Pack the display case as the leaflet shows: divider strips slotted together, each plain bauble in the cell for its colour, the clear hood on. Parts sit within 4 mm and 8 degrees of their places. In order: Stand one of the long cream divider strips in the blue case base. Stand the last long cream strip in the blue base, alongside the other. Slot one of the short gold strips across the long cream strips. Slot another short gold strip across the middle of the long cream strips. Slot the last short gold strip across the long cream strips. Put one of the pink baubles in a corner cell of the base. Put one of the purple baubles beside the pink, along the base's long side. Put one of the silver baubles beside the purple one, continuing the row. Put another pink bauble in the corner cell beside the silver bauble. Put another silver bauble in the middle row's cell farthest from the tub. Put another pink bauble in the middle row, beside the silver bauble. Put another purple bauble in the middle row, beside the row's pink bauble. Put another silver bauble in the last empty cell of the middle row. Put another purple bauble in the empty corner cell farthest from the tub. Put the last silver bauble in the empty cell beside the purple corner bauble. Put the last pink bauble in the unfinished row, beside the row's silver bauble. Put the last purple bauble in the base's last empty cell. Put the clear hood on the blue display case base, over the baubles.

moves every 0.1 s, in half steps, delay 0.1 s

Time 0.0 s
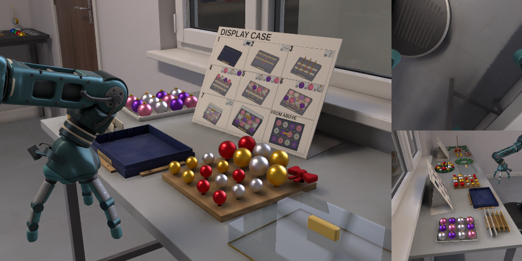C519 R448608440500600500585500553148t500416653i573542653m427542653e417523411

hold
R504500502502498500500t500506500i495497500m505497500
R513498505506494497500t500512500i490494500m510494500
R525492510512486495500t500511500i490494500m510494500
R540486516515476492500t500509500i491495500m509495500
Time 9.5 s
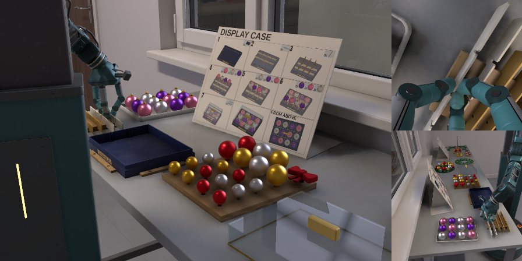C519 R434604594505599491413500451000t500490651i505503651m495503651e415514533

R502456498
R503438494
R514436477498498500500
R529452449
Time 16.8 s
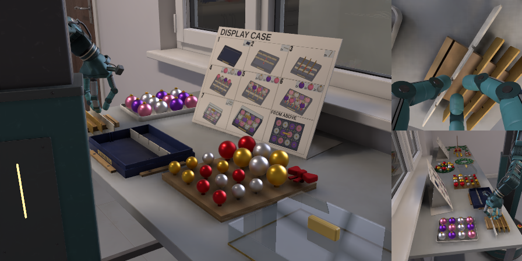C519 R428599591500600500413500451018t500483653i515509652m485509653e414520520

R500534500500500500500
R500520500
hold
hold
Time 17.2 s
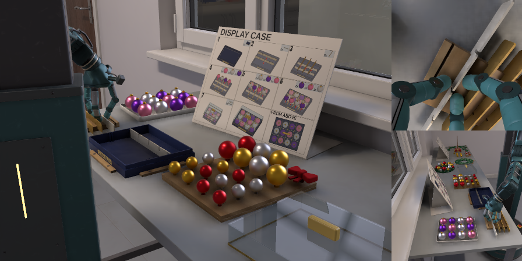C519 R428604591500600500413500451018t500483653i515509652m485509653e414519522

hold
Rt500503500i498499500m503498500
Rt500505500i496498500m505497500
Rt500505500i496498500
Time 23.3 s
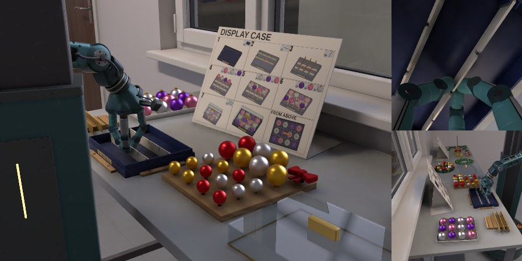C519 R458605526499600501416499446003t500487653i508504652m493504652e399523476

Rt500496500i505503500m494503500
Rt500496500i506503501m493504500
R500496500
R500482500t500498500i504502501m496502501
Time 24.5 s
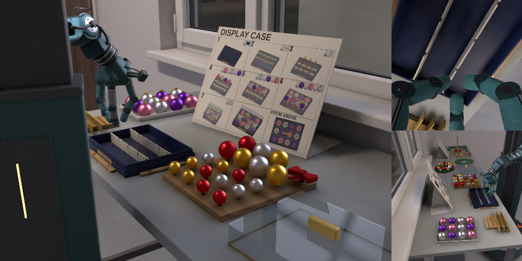C519 R447590546500600501415500447019t500482653i515509653m485509653e409524475

R438500609500504500500
R438500607
R436500607500502502500
R440500604500502502500
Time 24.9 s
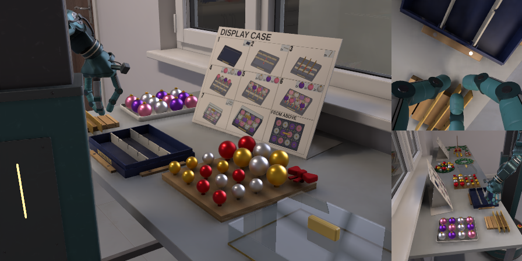C519 R433590569500600500414500449019t500482653i515509653m485509653e415526495

R443500598500502500500
R454502579500502500500
R468508557500502502500
R483520530
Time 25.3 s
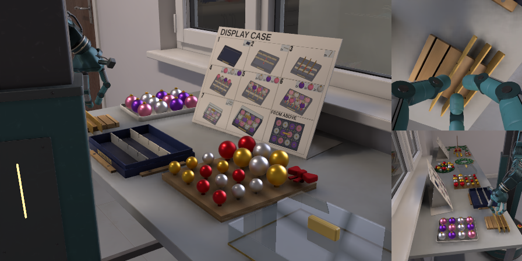C519 R423591587500600500413500451019t500482653i515509653m485509653e413522513

R491528513
R498520502
hold
hold
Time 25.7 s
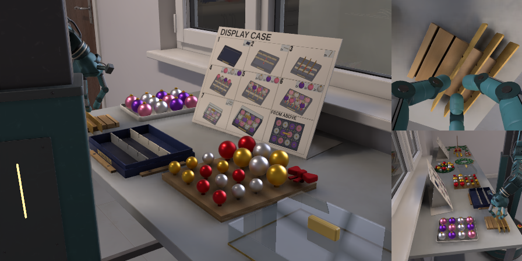C519 R422595588500600500413500451019t500482653i515509653m485509653e412521516

hold
R500518500
R500536500
R500540500
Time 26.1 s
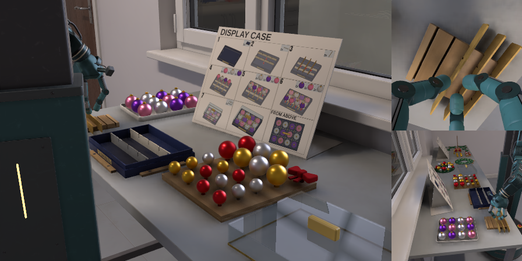C519 R422599588500600500413500451019t500482653i515509653m485509653e412521517

R500536500
R500520500
hold
R500500498
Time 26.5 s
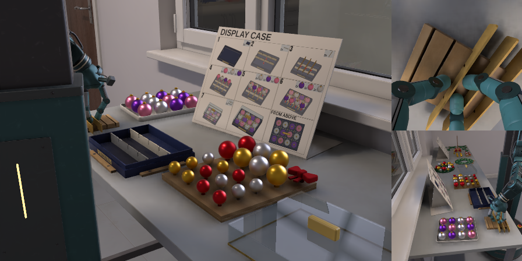C519 R422604589500600500413500451019t500482653i515509653m485509653e412520519

hold
Rt500503500i497498500m503498500
Rt500505500i495497500m505497500
Rt500505500
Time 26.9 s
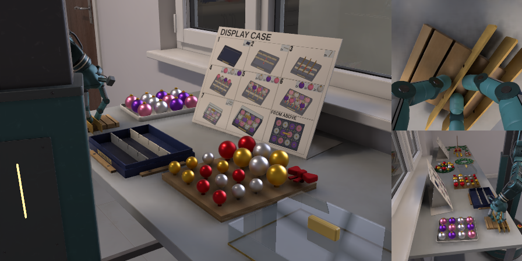C519 R422604588500600500413500451014t500485653i513507653m487508653e412520519

Rt500505500i495497500m505497500
Rt500505500i495497500m505497500
Rt500505500i495497500m505497500
Rt500502499i498499498m503499498
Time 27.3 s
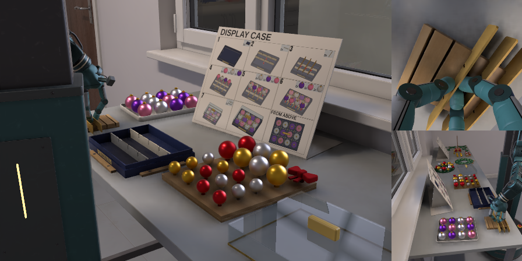C519 R422604588500600500413500451004t500489653i509505654m491505654e412520519

Rt500513492i483490488m517490488
Rt500525483i470483474m530483474
Rt500532476i464479463m536479463
R500498500i465480465m535480465
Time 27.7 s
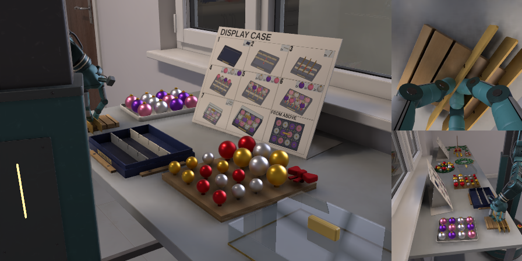C519 R422604588500600500413500451000t500490652i505503651m495503651e412521519

R500484500i466480466
R500466500t500530478
R502448498500502500500i466480465
R503436494500504500500
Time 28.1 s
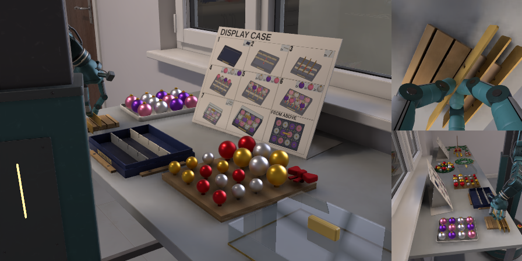C519 R422597588500600500413500451000t500491652i505503651m495503651e412521516

R516442476498514500500
R530458459498528500500
R548480435498542502500
R560494418496552502500
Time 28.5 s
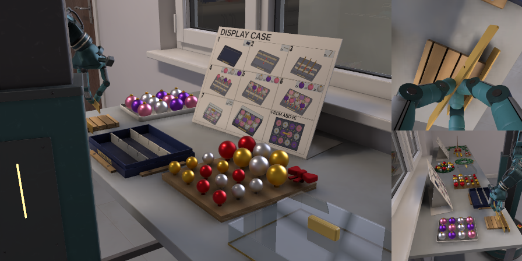C519 R428588579499600500405499469000t500491652i505503651m495503651e414524508

R567500409496558502500
R569500407496560502500
R569502405494560501500
R571502403494562501500
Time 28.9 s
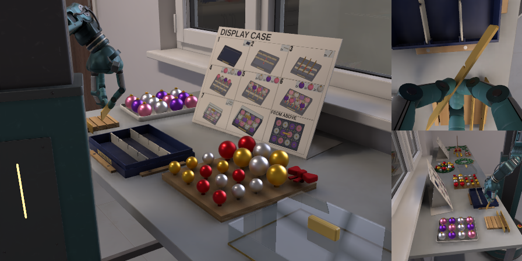C519 R443588559496600498401496513000t500491652i505503651m495503651e416525498

R571500405494562501500
R571500405492560501500
R569500405492560501500
R569500407492560499500
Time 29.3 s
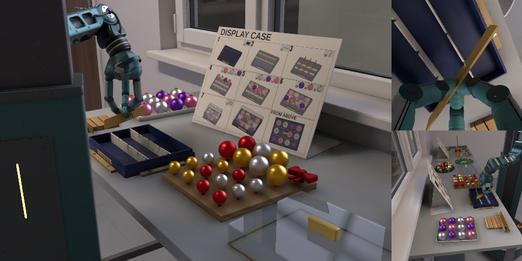C519 R459588539493600497417496556000t500491652i505503651m495503651e416526493

R562502415494554499500
R553502428494546499500
R541510448494534499500
R529520465494522499500
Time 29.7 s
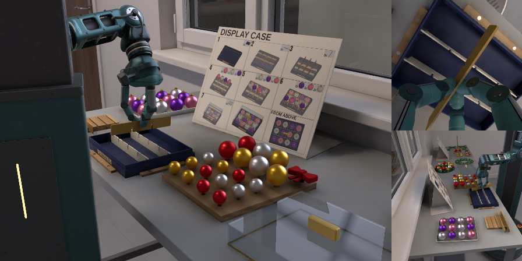C519 R470589523492600496441499581000t500491652i505503651m495503651e418526493

R516528480496512498500
R505532493
R502520500
R500506500
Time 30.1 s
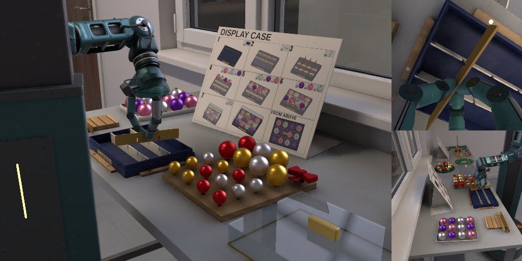C519 R472594520492600495446500584000t500491652i505503651m495503651e419525494

hold
hold
R498510500502500500500
R496518500
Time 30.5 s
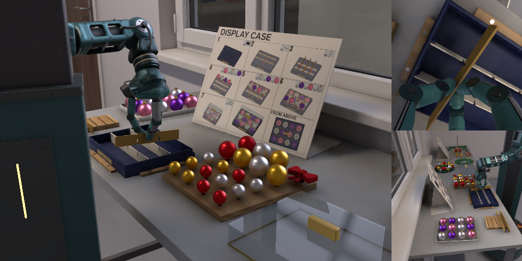C519 R472595520492600495446500584000t500491652i505503651m495503651e419525494

R498520500
R500516502
R500508502
R502504502
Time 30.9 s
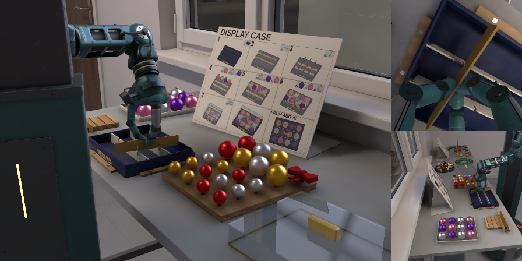C519 R472598521492600495446500584000t500491652i505503651m495503651e420525495

R504502502
R502500502502500498500
R500502500503500494500
R498504498505500491500
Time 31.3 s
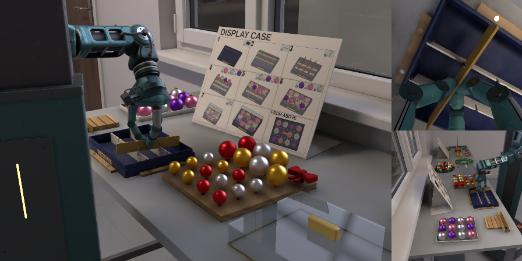C519 R472599521494600497446500584000t500491652i505503651m495503651e419525494

R496508498507500489500
R496510498507500489500
R498514498
R498516498
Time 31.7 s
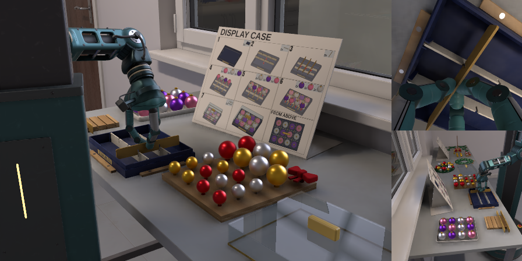C519 R472601521501600501446500584000t500491652i505503651m495503651e416526491

R500516500
R500516500
R500514500
R500510500
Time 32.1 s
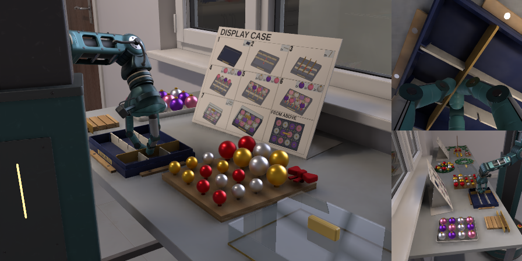C519 R472605521500600501446500584000t500491652i505503651m495503651e417526492

R500506500
hold
hold
Rt500517490i480489485m520489485
Rt500501500i499500500m501500500
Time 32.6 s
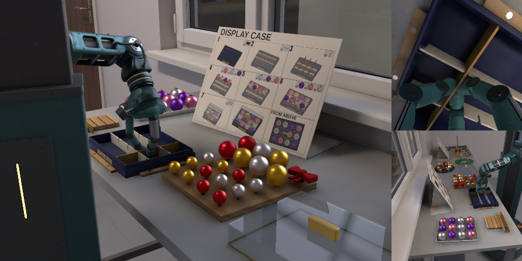C519 R472605521501600501446500584000t500491652i505503651m495503651e417526492

Rt500499500i501500500m499500500
Rt500499500i501501500m499501500
Rt500499499i501501499m499501499
Rt500498499i502501499m498501499
